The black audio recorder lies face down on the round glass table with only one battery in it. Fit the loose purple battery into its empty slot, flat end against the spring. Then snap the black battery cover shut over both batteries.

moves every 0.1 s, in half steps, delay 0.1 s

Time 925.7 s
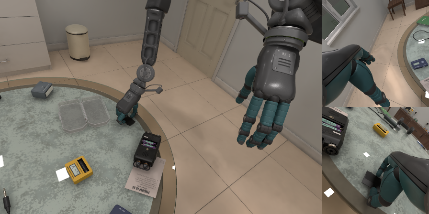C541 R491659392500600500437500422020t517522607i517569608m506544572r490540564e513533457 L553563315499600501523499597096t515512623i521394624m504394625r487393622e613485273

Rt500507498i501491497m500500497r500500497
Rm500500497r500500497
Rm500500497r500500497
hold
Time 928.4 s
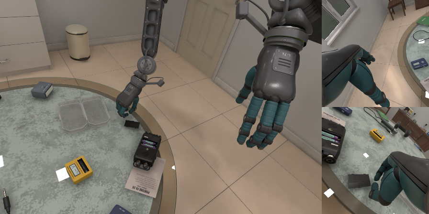C541 R491650392500600500437500422000t518535607i519554608m506544574r490541566e510525459 L553563315499600501523499597096t515512623i521394624m504394625r487393622e613485273

Rt500498500i500504500
R502502498500496500500t499485499i497520499
R506502494500490500500t497482501i497522499
R508504493500484500500t498486501i497518499
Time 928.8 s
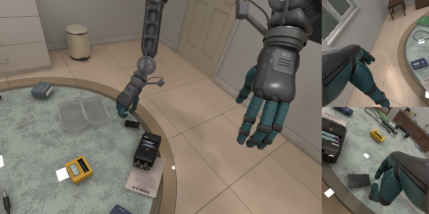C541 R491650392500600500439500421011t517528607i518565608m506544574r490541566e510525459 L553563315499600501523499597096t515512623i521394624m504394625r487393622e613485273

R509504491500482500500t498492500
R511506489500478500500
R513506487500476500500t500498499
R515508487500472500500t501499500
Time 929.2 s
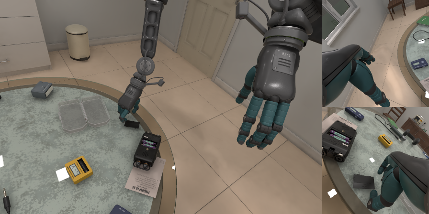C541 R493651390499600500451500413029t515517607i516577607m506544574r490541566e510526459 L553563315499600501523499597096t515512623i521394624m504394625r487393622e613485273

R515508485500470500500
R513510489500470500500
R507512490500472500500
R504516496500476500500
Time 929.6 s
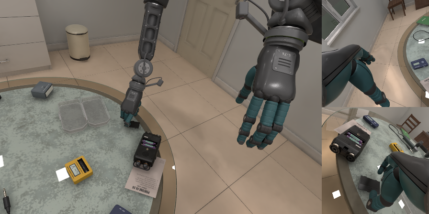C541 R496653387499600500472500404029t516516607i516577607m506544574r490541566e512529458 L553563315499600501523500597096t515512623i521394624m504394625r487393622e613485273

R500516498500478500500
R500514502500482500500
R498512502500484500500e533532512
R498508502500488500500
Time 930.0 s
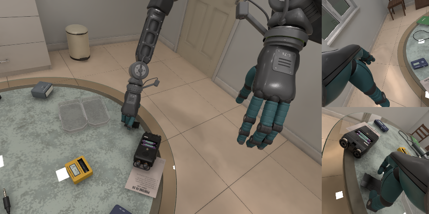C541 R496656387500600500487500401030t516516607i516577607m506544574r490541566e518536461 L553563315499600501523499597096t515512623i521394624m504394625r487393622e613485273

R500506500500492500500
R500502498
hold
hold
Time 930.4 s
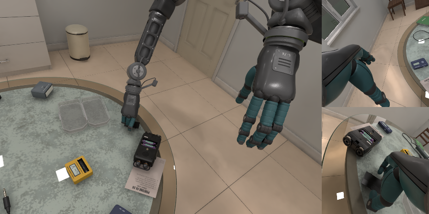C541 R496658387500600500492500400030t516516607i516577607m506544574r490541566e521540462 L553563315499600501523499597096t515512623i521394624m504394625r487393622e613485273

R500502500
R500506500
R500508500
R500508500
R500508498
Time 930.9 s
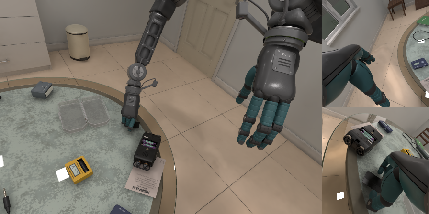C541 R496659387500600500492500400030t516516607i516577607m506544574r490541566e522541461 L553563315499600501523499597096t515512623i521394624m504394625r487393622e613485273

R500508498
R500500500
hold
hold
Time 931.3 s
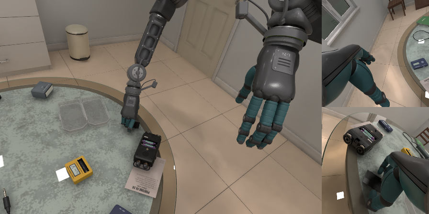C541 R496659387500600500492500400029t516516607i516577607m506544574r490541566e522542461 L553563315499600501523499597096t515512623i521394624m504394625r487393622e613485273

hold
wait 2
R500500500500498500500
R500498502t501505499i501495500
hold
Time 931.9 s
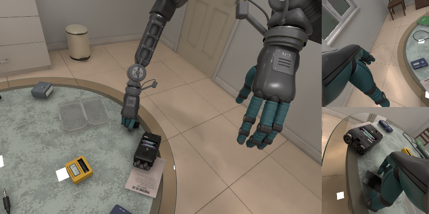C541 R496659387500600500493500400029t516516607i516577607m506544574r490541566e522542461 L553563315499600501523499597096t515512623i521394624m504394625r487393622e613485273

R498498500498500500500t501505500
Rt500503500i500495500
hold
Ri500496501
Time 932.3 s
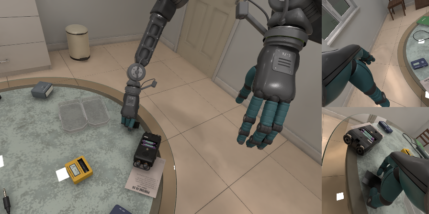C541 R496659387500600499493499400021t517522606i517572607m506544574r490541566e523542461 L553563315499600501523499597096t515512623i521394624m504394625r487393622e613485273

Rt500497500i500500501
Rt500500499i501498499m500500499r500500499
Rt500501499i501497498m500500497r500500497
R502502500t500504499i500495498
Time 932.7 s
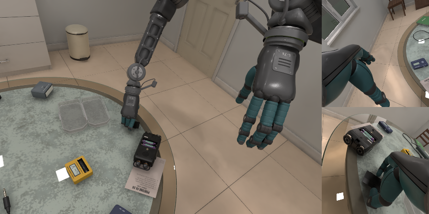C541 R496659387500600499493499400021t517521606i517569608m506544574r490541566e523542461 L553563315499600501523499597096t515512623i521394624m504394625r487393622e613485273

Ri500495499m500500497r500500497
Rt500505499i501494498m500500497r500500497
Ri501493498m500500497
Rt500505498i501492497m500500497r500500497
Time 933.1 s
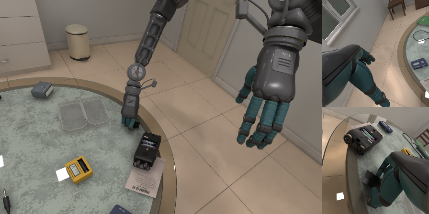C541 R496659387500600499493499400020t517522606i517569608m506544570r490541562e523542462 L553563315499600501523499597096t515512623i521394624m504394625r487393622e613485273

Rt500506498m500500497
Rm500500497r500501497
hold
Rm500501497r500501498
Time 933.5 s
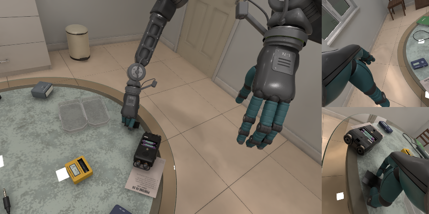C541 R496659387500600500493500400019t517522606i517569608m506544566r490541559e523542462 L553563315499600501523499597096t515512623i521394624m504394625r487393622e613485273

hold
Rr500501499
R500500498
hold
